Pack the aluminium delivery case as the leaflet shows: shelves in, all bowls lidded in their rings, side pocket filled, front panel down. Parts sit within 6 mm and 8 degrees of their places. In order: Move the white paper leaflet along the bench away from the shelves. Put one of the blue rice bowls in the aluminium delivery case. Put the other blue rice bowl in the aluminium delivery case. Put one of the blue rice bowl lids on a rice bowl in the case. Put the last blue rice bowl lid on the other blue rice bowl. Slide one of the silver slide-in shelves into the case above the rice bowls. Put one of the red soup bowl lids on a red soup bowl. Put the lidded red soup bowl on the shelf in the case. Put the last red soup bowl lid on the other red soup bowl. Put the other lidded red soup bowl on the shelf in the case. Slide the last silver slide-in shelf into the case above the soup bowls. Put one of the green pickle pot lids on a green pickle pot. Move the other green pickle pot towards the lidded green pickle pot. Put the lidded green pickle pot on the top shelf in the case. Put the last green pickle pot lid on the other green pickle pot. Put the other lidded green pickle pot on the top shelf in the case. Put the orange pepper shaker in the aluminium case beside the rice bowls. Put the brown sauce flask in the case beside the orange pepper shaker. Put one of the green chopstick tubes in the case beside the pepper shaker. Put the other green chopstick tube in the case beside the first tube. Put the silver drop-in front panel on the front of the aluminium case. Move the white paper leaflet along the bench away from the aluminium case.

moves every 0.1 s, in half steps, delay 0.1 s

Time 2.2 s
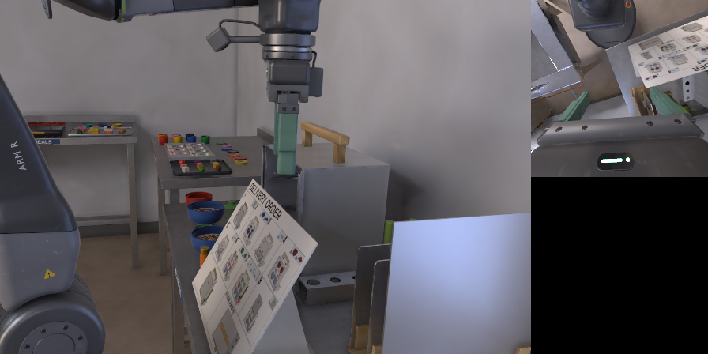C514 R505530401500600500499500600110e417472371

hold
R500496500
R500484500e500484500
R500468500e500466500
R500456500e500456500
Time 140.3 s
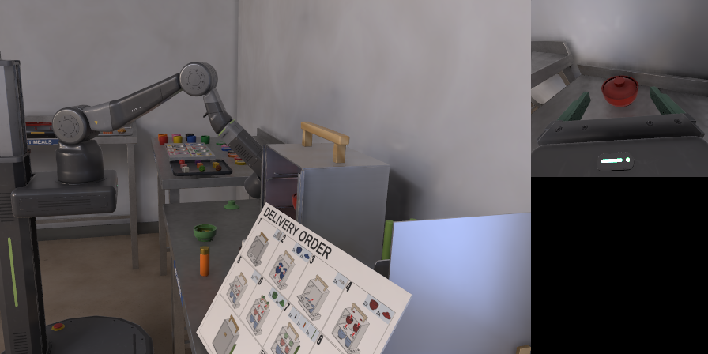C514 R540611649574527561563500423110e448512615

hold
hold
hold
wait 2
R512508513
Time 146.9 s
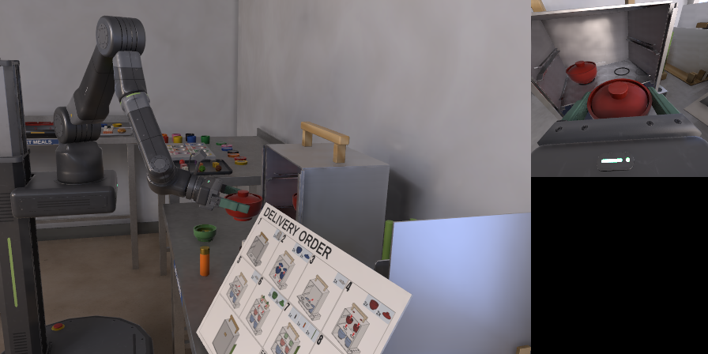C514 R493588538597526496495500400099e406486564

R538510439
R526504460
R513500483
R503498497
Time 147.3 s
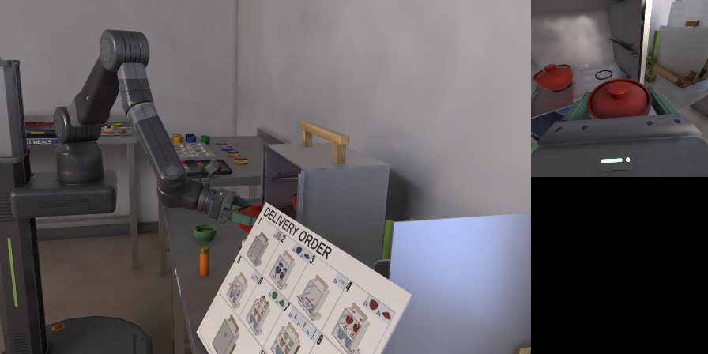C514 R501591524596526493493500400099e409494560

R499496502
R499496502
hold
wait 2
R515498506
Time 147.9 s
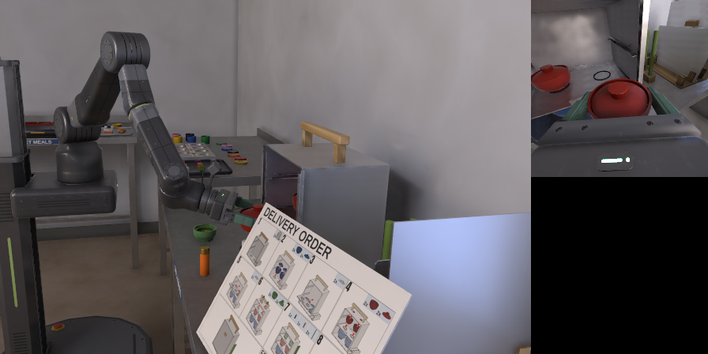C514 R502591524596526493493500400099e409495560

R534498511
R548500516500502500500
R551500517
R553500518
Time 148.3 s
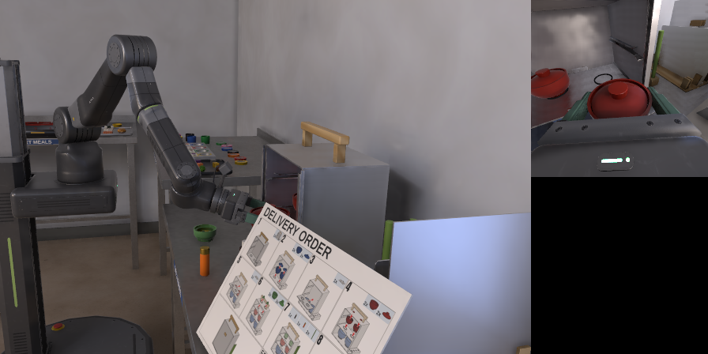C514 R510592526596526492492500400099e413496562

R553498518
R553498518
R553498518
R553498518
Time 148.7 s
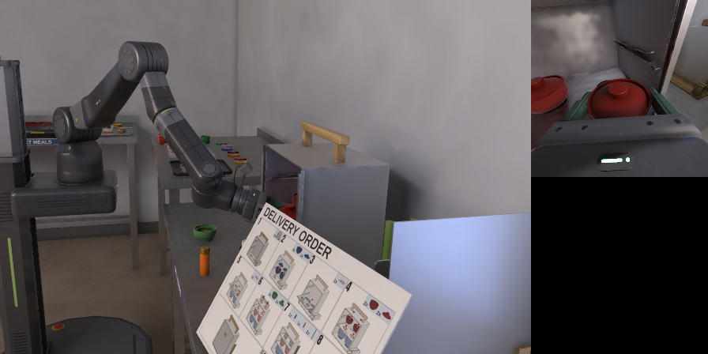C514 R523592529596526492492500400099e419500565

R554496516
R553496518
R551496517
R551496517
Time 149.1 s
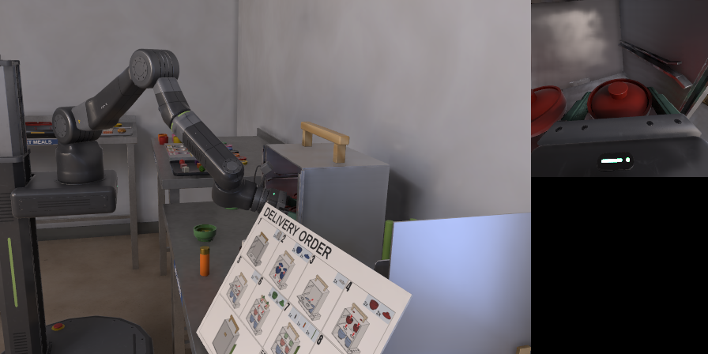C514 R535592533596526492492500400099e425504569

R552498515
R546496515
R536498513
R519500507
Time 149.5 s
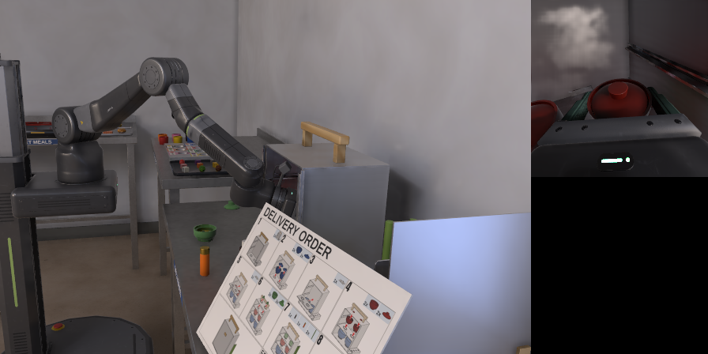C514 R546593536596526492492500400099e431509573

R506504502
R499504502
hold
hold
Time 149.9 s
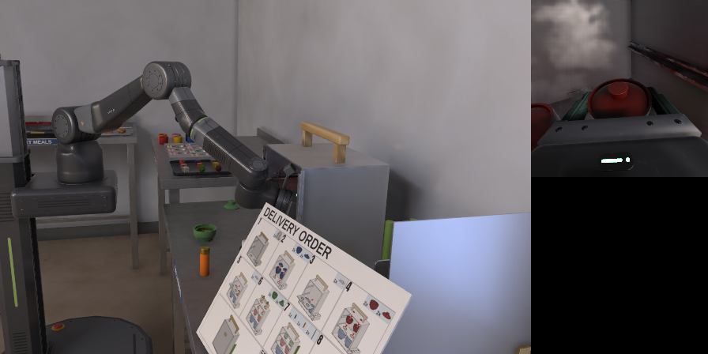C514 R548594536596526492492500400099e432512573

hold
R497496501500500500511
hold
hold
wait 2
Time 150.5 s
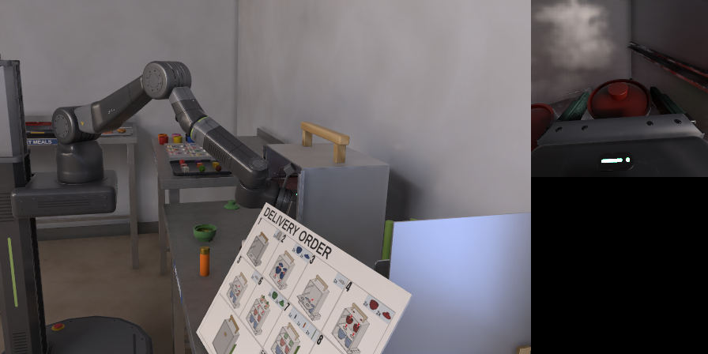C514 R548594536596526492492500400110e432512574

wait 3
R480496503
R464496504
R448494502
R440494501
